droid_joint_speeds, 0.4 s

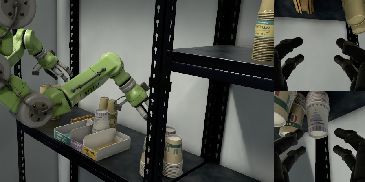R joints 6 -22 54 83 127 97 94, 549 -348 843, 48 -45 -75, 68 73 0, 54, tips 19 -35 147, 18 35 147, -18 35 147, -18 -35 147. L joints 2 -25 50 102 152 98 58, 559 202 905, 72 -1 -70, 2 100 0, 59, tips 18 38 147, 18 -37 147, -18 -38 147, -18 38 147. Torso joints 628. Base. Camera -327 -954 1215, 76 60 -25, 63 -77 5

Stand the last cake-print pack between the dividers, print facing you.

[0.04, 0.01, -0.02, -0.01, 0.03, -0.04, -0.01, 0.57, 0.000, 0.000, 0.000, 0.000, 0.000, 0.000, 0.000, 0.000, 0.000, 0.000, 0.000, 0.000, 0.00, 0.00, 0.00, 0.00, 0.00, 0.00, 0.00, 0.53, 0.000, 0.000, 0.000, 0.000, 0.000, 0.000, 0.000, 0.000, 0.000, 0.000, 0.000, 0.000, 0.000, 0.000, 0.000, 0.000]
